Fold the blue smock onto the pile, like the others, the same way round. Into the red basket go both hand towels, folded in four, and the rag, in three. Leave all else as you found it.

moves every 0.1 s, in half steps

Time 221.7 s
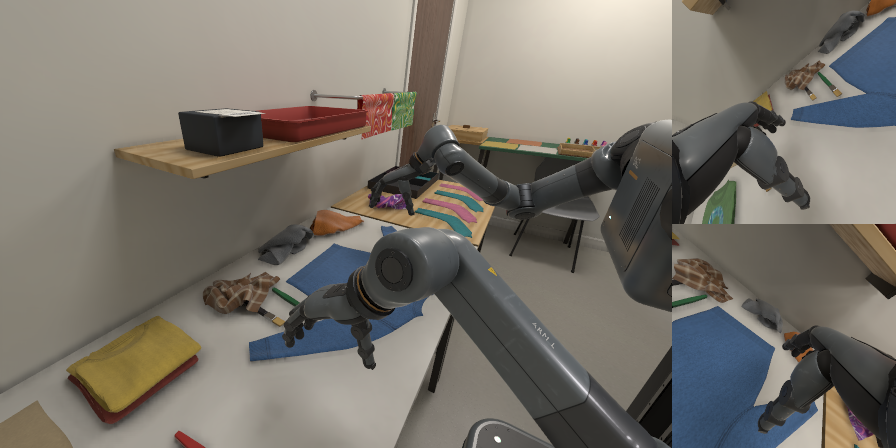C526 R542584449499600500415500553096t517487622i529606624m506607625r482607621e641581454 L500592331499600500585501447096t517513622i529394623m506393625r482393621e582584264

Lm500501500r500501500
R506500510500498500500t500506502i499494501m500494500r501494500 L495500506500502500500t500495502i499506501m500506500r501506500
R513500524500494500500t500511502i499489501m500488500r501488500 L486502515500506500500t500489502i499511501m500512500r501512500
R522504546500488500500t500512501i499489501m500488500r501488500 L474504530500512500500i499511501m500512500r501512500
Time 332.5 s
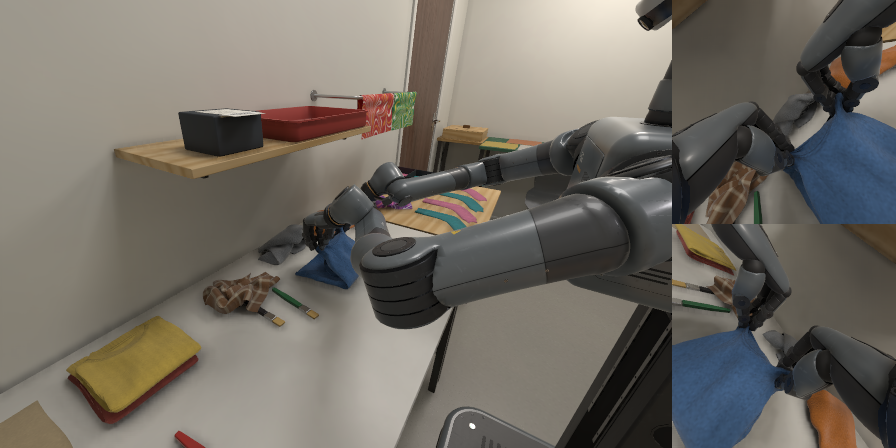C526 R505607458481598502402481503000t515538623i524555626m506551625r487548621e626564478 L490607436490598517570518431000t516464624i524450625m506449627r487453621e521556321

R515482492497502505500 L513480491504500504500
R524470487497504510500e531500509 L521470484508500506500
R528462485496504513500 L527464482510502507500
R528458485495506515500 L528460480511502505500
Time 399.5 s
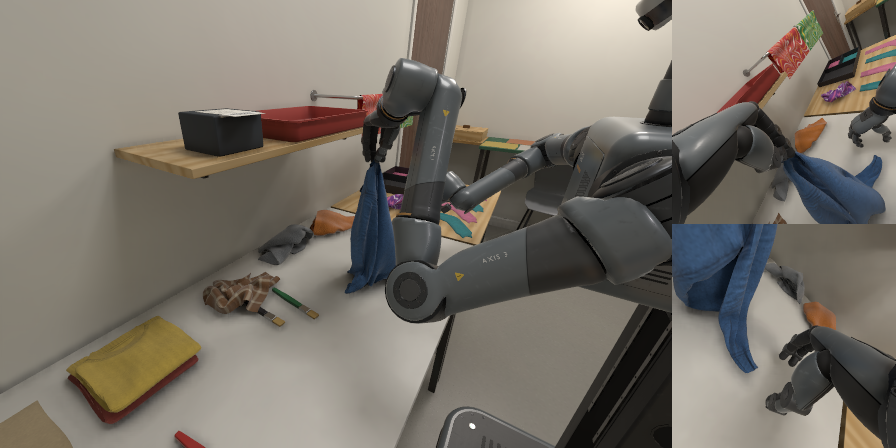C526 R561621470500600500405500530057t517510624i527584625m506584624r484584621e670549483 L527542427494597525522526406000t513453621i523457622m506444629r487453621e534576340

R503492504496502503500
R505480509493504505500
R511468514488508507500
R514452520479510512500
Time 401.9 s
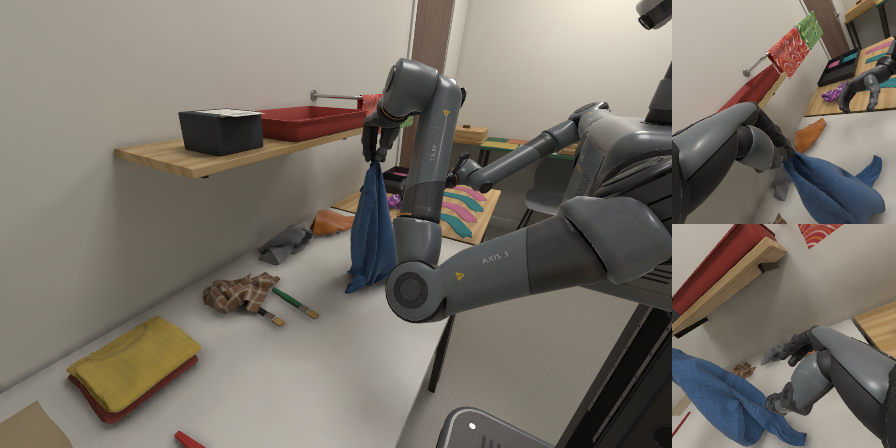C526 R563583476437535430426500567057t517510624i527584625m506584624r484584621e688526477 L527542427494597525522526406000t513453621i523457622m506444629r487453621e534575340

hold
hold
hold
hold
R490500506499494502500t500505500i499495500m500495500r500495499 L503500499500506500500
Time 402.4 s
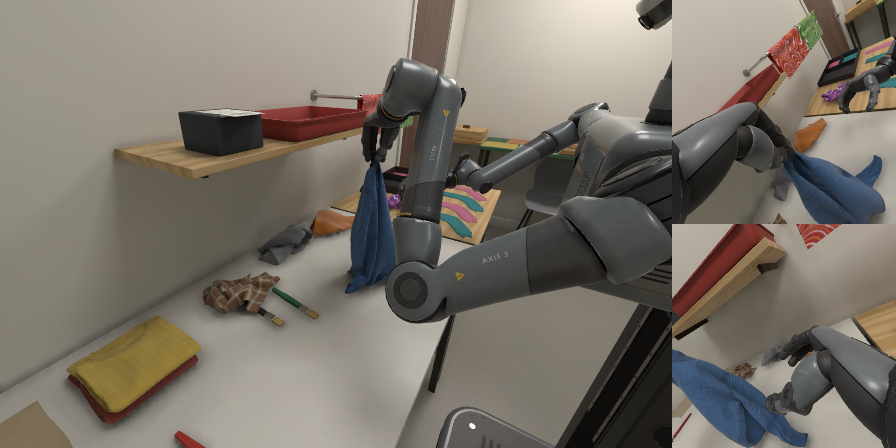C526 R563582477437534430426500567057t517510624i527584625m506584624r484584621e688526477 L527542427494597525521526406000t513453621i523457622m506444629r487453621e534575340

R483500512498488504500 L504500497500512500500e504504506
R471498514496480503500t500502500i500499500m500500501 L504500497498518499500
R464502514496474500500t500510499i500496500m500499500 L504500496498522499500
R461502507497470501500t500501500i500499500m500498500 L504498496499524502500
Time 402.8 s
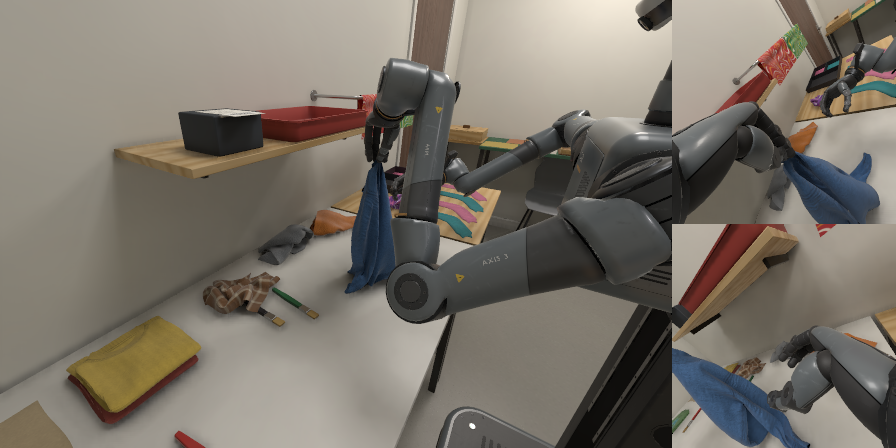C526 R556582479449532420416500554046t517517623i526579625m506581625r485579621e681531481 L528542426498597525508525403000t513453621i523457622m506444629r487453621e535576341

R462504501497468501500t500506499i500495500m500496499 L506498496499524502500
R463502498495470502500t500497500i500500501m500499500 L507498495498526499500
R465500494495470502500i500501500 L507498495498526499500
R466500488497470501500 L507498495498524499500e490488493
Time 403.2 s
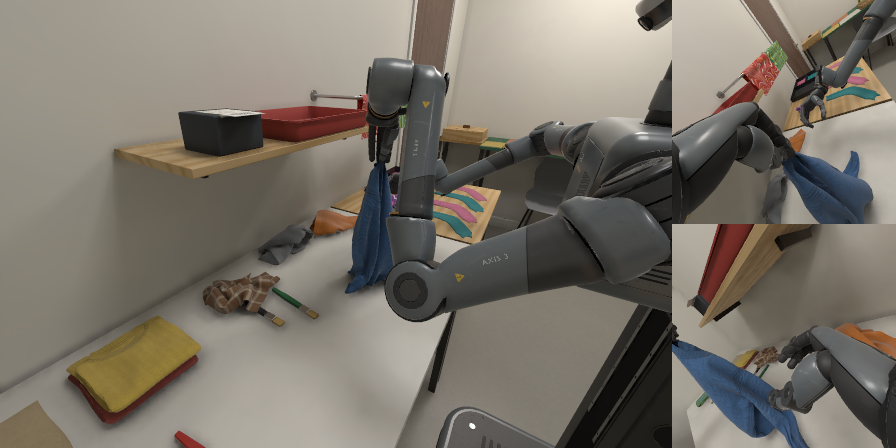C526 R549583478469528409406501533045t517516623i526578625m506579625r485579621e668540486 L530542425502597524489524403000t513453621i523457622m506444629r487453621e534575342

R468500484497470501500 L507500495498524499500e482482482
R472500480497470501500 L505500494500526500500e485484486
R474500476495470502500 L505498494500526500500
R475500470495472502500 L506498496498524499500e488484496
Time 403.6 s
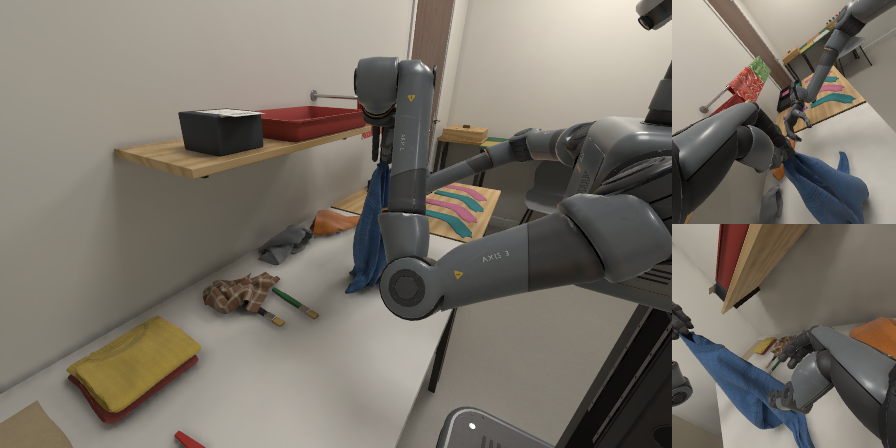C526 R544583473490525404401500511047t517516623i526579625m506579625r485579621e653545487 L531542424506597522471523407000t512453621i523457622m506444629r487453621e531572339

R473502464496472500500 L508498497498524499500e483478489
R471500459496472500500 L507498495498526499500
R473500455496474500500 L505500494498524499500
R479500461496480500500 L504500496500520500500e493488501
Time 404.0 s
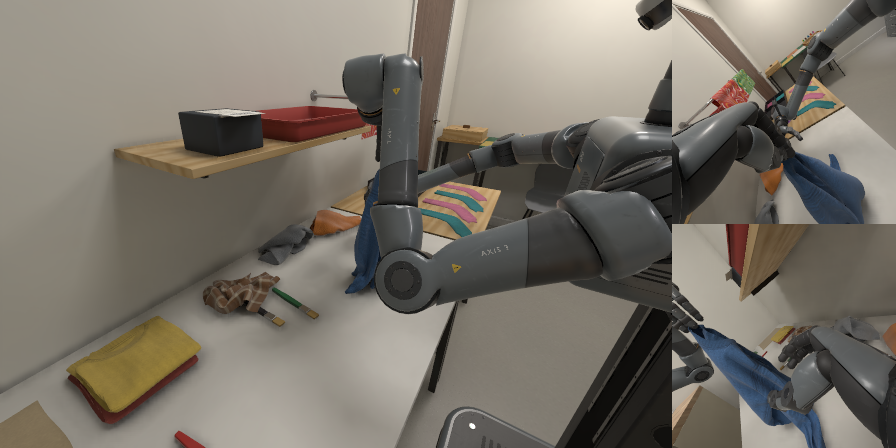C526 R539583464509522403400501491047t517516623i526579625m506579625r485579621e640549486 L533542423510598519455521413000t512453621i523457622m506444629r487453621e529568339

R487500471497488501500 L505500498500514500500
R495498487497494501500 L503498499500508500500e492488494
R500498496 L503498499e496492496
hold
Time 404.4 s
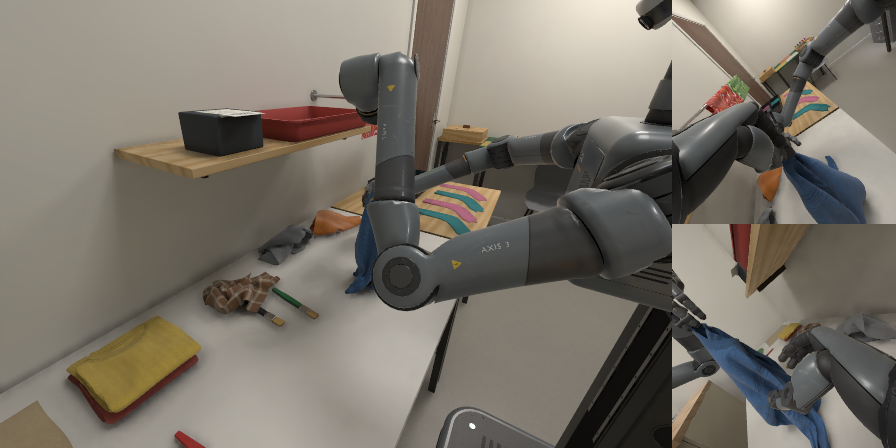C526 R538583461513520403401500486047t517516623i526579625m506579625r485579621e635551485 L533542423511598518451521416000t512453621i523457622m506444629r487453621e527566337

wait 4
R500500500
hold
hold
hold
L500500500499500502500
Rt500501500i500498500m500498500r500499500
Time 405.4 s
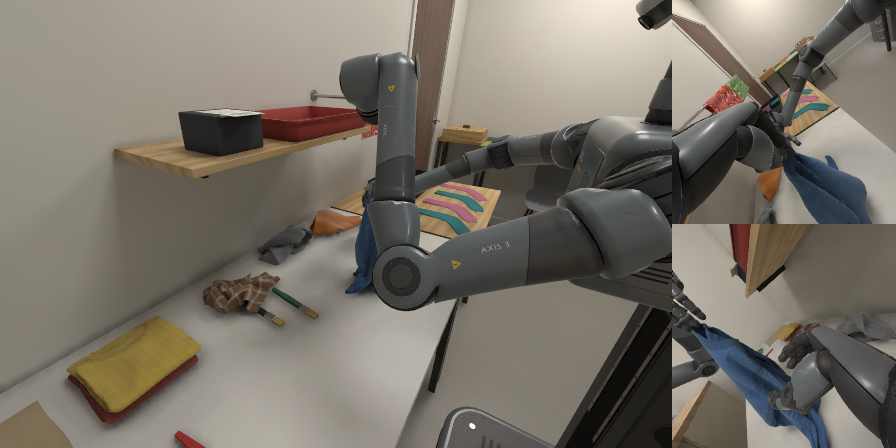C526 R538583461513520403401500487047t517516623i526579625m506579625r485579621e636551485 L533542423510598518451521415000t512453621i523457622m506444629r487453621e527567338

R498498495t500505500i500495500m500495500r500495500
R494498490500498500500m500495500
R488496483500496500500i500495500m500495500r500496500
R484496474498494499500t500501500i500499500m500499500r500497500
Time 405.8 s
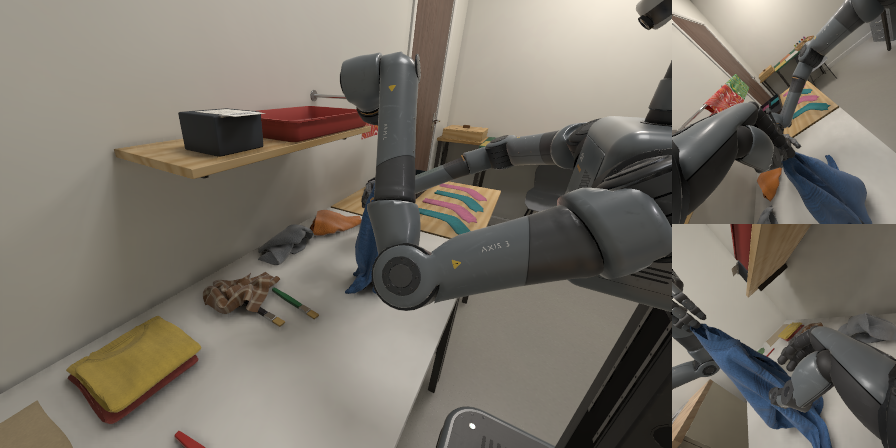C526 R536582459515520403401500485036t517520623i526573625m506573625r485574621e634551485 L533542423510598518451521415000t512453621i523457622m506444629r487453621e527566338

R483496471498494499500t501511498i499494499m500497499
R485496472498494499500t500502500i500499500m500499500
R484496470498494499500t500508499i500495499m500496499
R484498470497494501500t499496501i500501500m500500501
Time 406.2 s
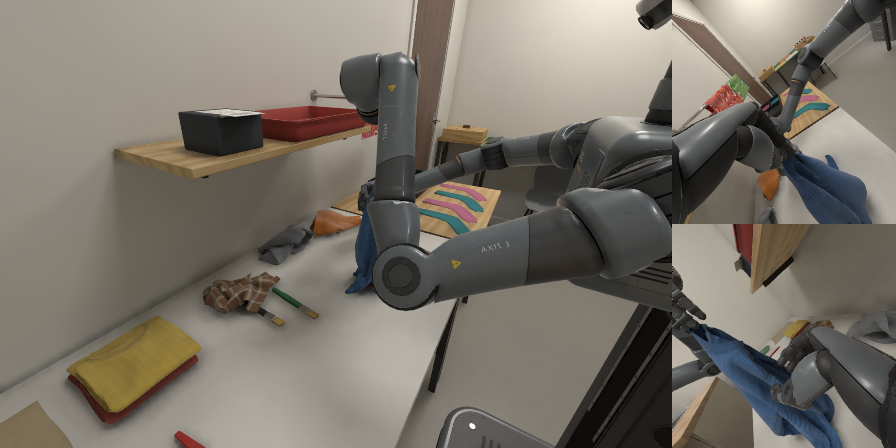C526 R532581452520519404402500480027t517526623i526570624m506570624r485572621e630552483 L533542423510598518451521415000t512453621i523457622m506444629r487453621e527566338

R487498471497496501500
R490500471498498499500i500502501
R495500469m500501500
R503500468
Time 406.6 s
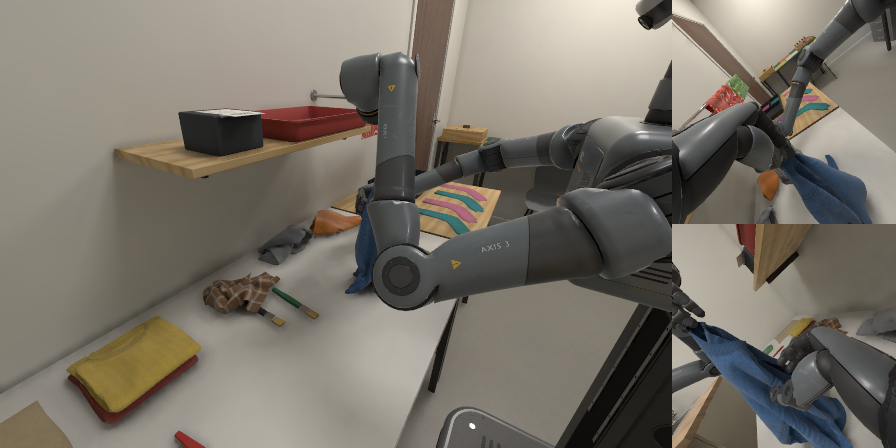C526 R531581446522517404402500478033t516522623i526571625m506572625r485572621e628553482 L533542423510598518451521415000t512453621i523457622m506444629r487453621e527566338

R509500469
R509502469
R508502475
R507502481
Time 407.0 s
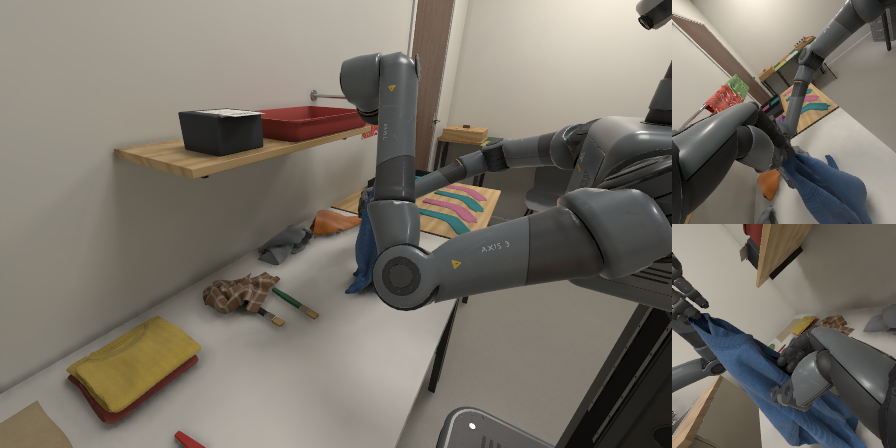C526 R532582440521517404402500478033t516522623i526571625m506572625r485572621e630553483 L533542423510598518451521415000t512453621i523457622m506444629r487453621e527566338

R505502489
hold
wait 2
Rt501502500i500498500m500498500r500499500
Rt501505500i499494500m500494500r500496500
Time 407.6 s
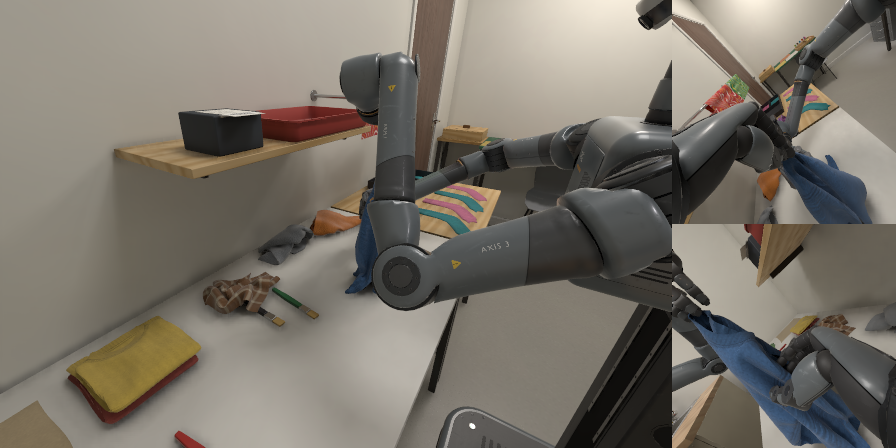C526 R533582439521517404402500478031t517523623i526570625m506571625r485572620e631553483 L533542423510598518451521415000t512453621i523457622m506444629r487453621e527566338

hold
Rt500504500i499494500m500494500r500496500
Rt500504500i499494500m500494500r500496500
Ri499494500m500494500r500496500
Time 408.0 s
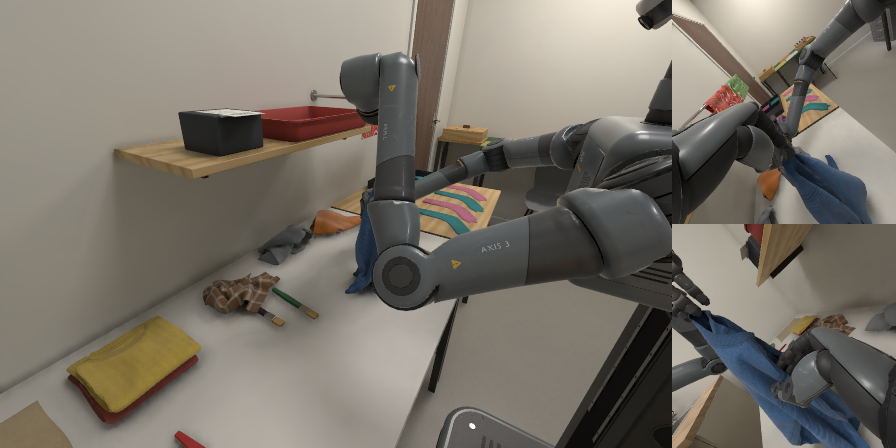C526 R533582439521517404402500478018t517528624i525562625m506563625r486566621e631553483 L533542423510598518451521415000t512453621i523457622m506444629r487453621e527566338

Rt500504500i499494500m500494500r500496500
Rt500504500i499494500m500494500r500496500
Rt500504500i499494500m500494500r500496500
Rt500504500i499493499m500494499r500496500
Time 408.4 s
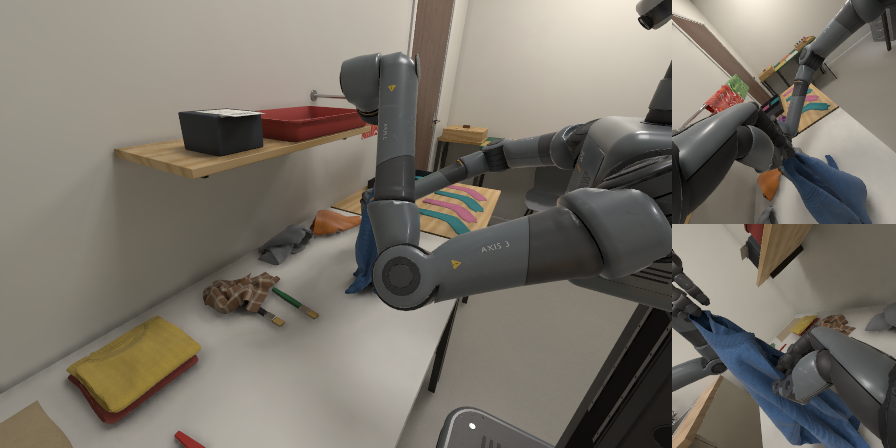C526 R533582439521517404402500478006t517533624i524555625m506556625r486562621e631553483 L533542423510598518451521415000t512453621i523457622m506444629r487453621e527566338

Rt500504500i499493499m500494499r500496500
Rt500504500i499494499m500494500r500496500
Rt500505500i500495499m500495500r500496500
Rt500506500m500496500r500496500
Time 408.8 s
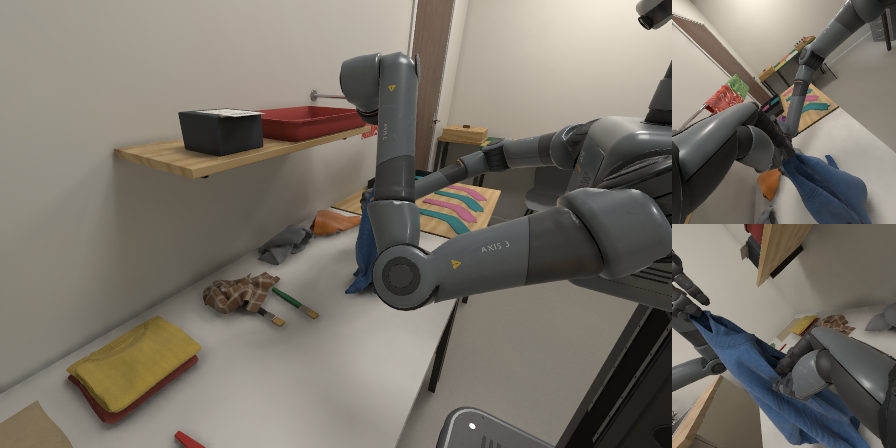C526 R533582439521517404402500478000t517535624i524551625m506550625r487557621e631553483 L533542423510598518451521415000t512453621i523457622m506444629r487453621e527566338

Rt500507499r500496500
Rt501515495i499491497m500495497r501492500
Rt504531486i499482492m500489494r501492500
Rt506543476i498474486m500485491
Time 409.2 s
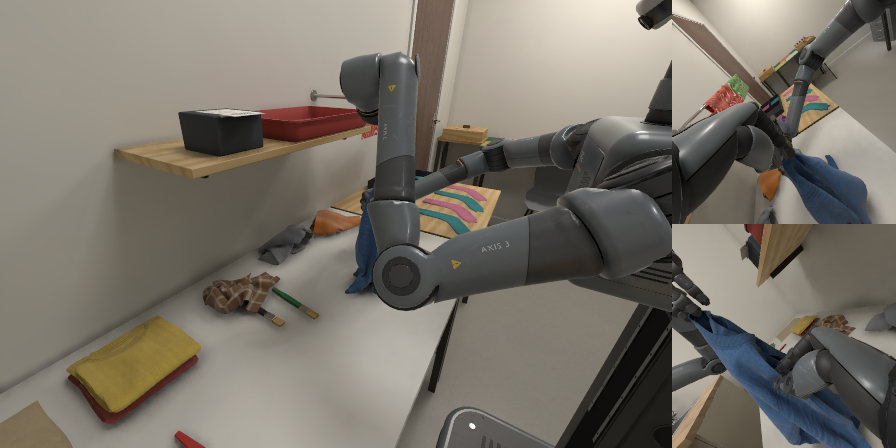C526 R533582439521517404402500478000t517537624i524551625m506549625r487549621e631553483 L533542423510598518451521415000t512453621i523457622m506444629r487453621e527566338

Rt506542476m500486492
Ri498474486
R501500498
hold
R501500498
R501498498
hold
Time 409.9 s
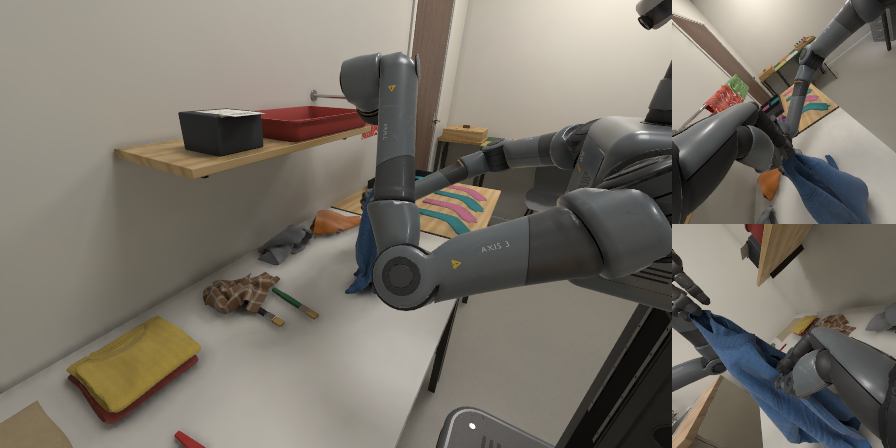C526 R533582438521517404402500478000t516538624i524551625m506549625r487547621e631553483 L533542423510598518451521415000t512453621i523457622m506444629r487453621e527566338

R501500498
hold
R501500498
hold
R501500498
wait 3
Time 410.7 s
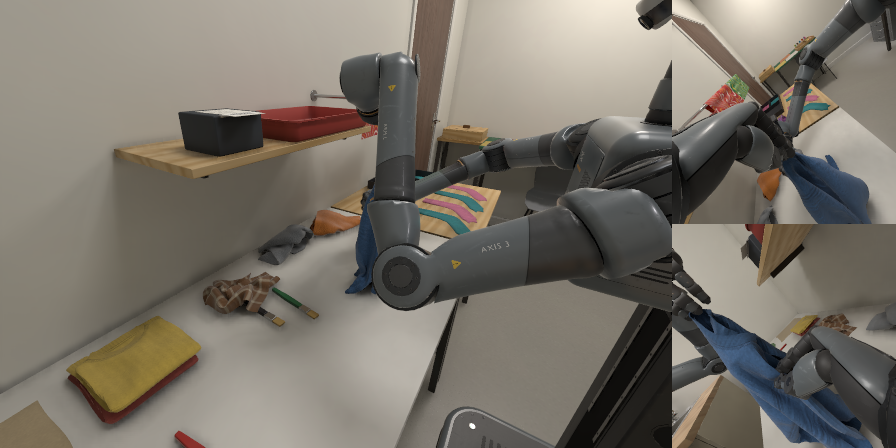C526 R533582438521517404402500478000t516538624i524551625m506549625r487547621e631553483 L533542423510598518451521415000t512453621i523457622m506444629r487453621e527566338

R505494507504504502500
R511488514508510502500
R520482523511516501500
R525478530513520500500
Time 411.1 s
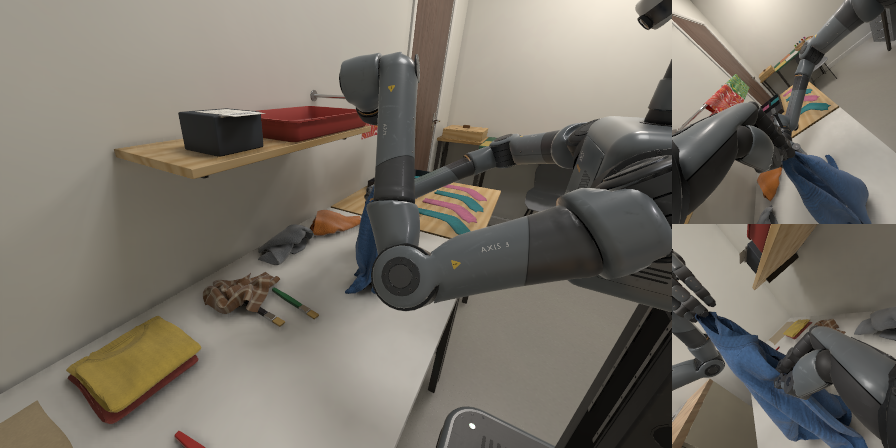C526 R536580442513523404401501487000t516538624i524551625m506549625r487547621e637550485 L533542423510598518451521415000t512453621i523457622m506444629r487453621e527566338

R526476533515522501500
R524476532514522503500
R520480528513518502500
R515486519509512500500
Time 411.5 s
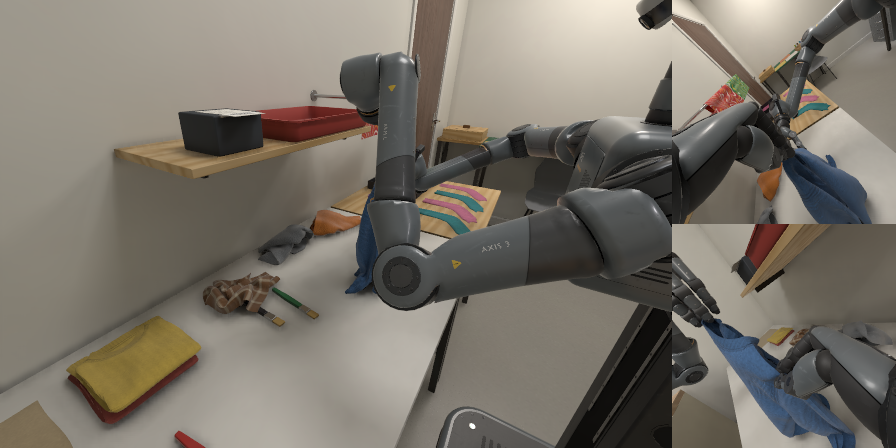C526 R540576448498533406400500502000t516538624i524551625m506549625r487547621e650543488 L533542423510598518451521415000t512453621i523457622m506444629r487453621e527566338

R507492508504506500500
hold
hold
hold
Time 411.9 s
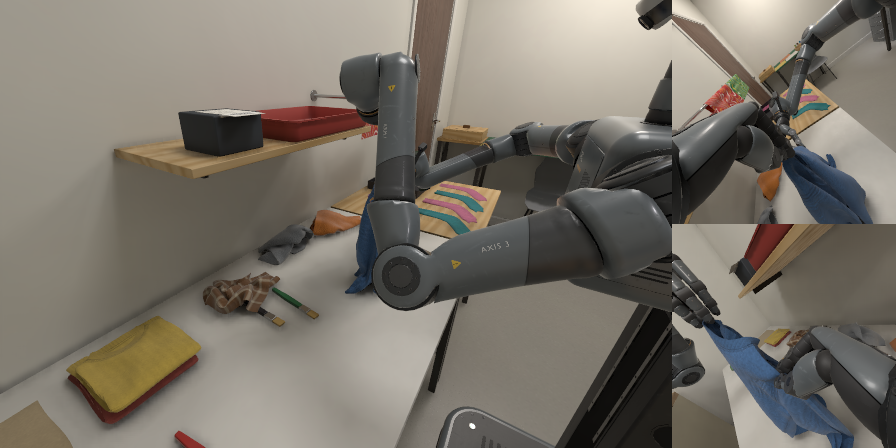C526 R540575449497534406400500504000t516538624i524551625m506548625r487547621e652541488 L533542423510598518451521415000t512453621i523457622m506444629r487453621e527566338

hold
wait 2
R500500500
hold
R502498501501502503500
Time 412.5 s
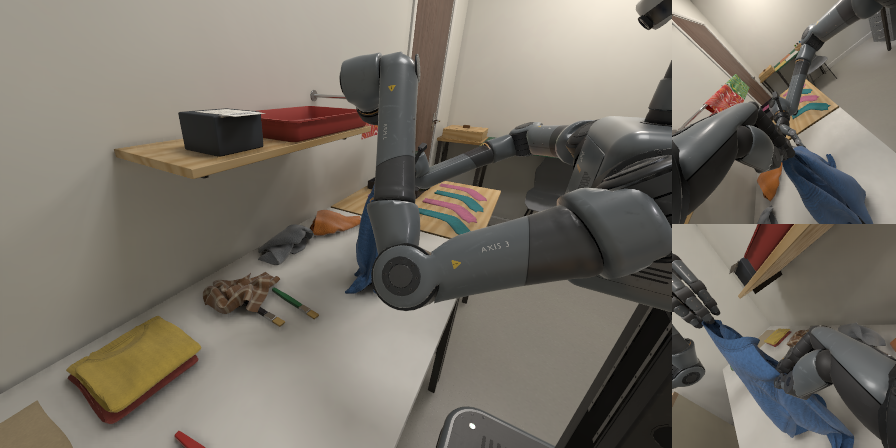C526 R540575449497534406400500504000t516538624i524551625m506549625r487547621e652541488 L533542423510598518451521415000t512453621i523457622m506444629r487453621e527566338

R503496504502506505500 L498502495500496500500
R504492504503510508500 L495504491498492499500
R504484504505516513500 L493506488497490501500
R505480507506522519500 L490510484497488501500
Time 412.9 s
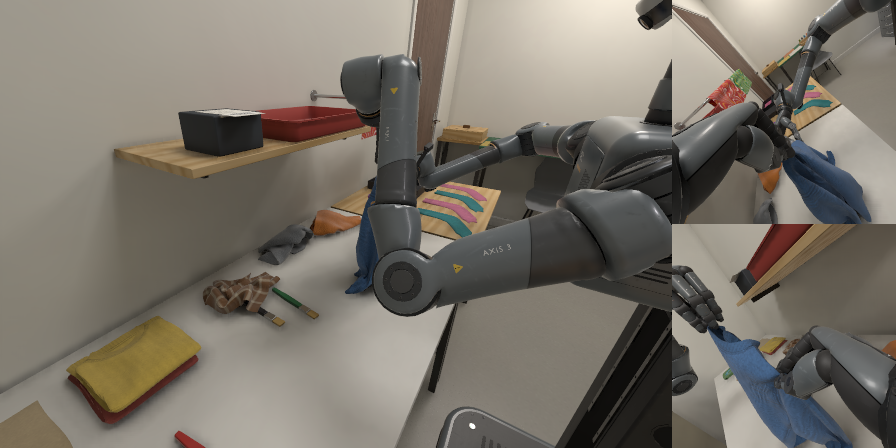C526 R541573450485536408401492513000t516538624i524551625m506549625r487547621e657541487 L532543421509598517456520412000t512453621i523457622m506444629r487453621e527567336

R506478505507524521500 L491512482497486501500
R506478505507524521500 L490510484497484501500
R505476507509524518500i498474486 L491510487496486503500
R504476504512524517500 L490512488496486503500
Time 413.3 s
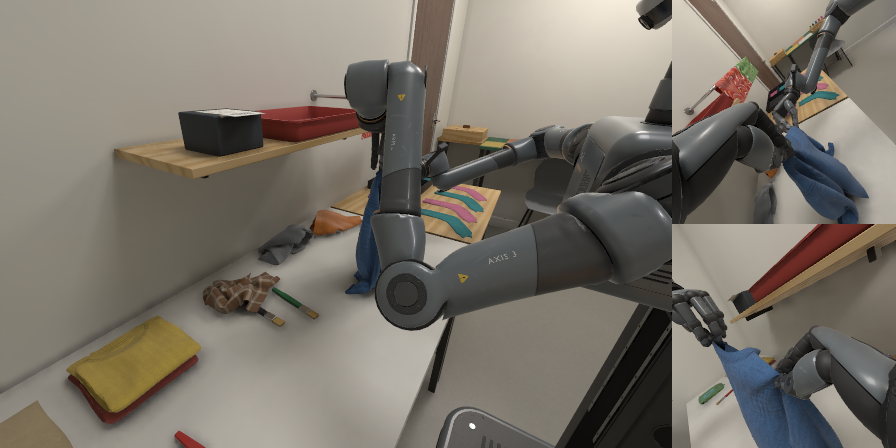C526 R541568452463538415407476530000t516538624i524551625m506549625r487547621e667543485 L529546418506599516465517408000t512453621i523457622m506444629r487453621e528569331

R504476504513524515500 L492512489496486500500
R504474504513524515500 L493512492497486501500
R504472502514524512500 L494512495496486503500
R504472502517524511500 L495512497497486501500
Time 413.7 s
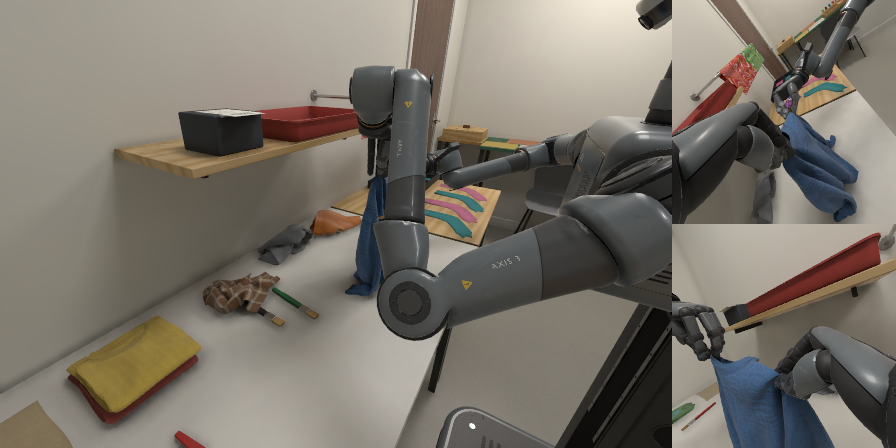C526 R542563453445543428417464542000t516538624i524551625m506549625r487547621e676548482 L528549416504599514476515404000t512453621i523457622m506444629r487453621e528570328

R502470501518524509500 L496512498501486498500
R502468501519522507500 L498514499503488495500
R501466498522520504500 L497514501505488494500
R501466498524518501500 L497512501505488494500
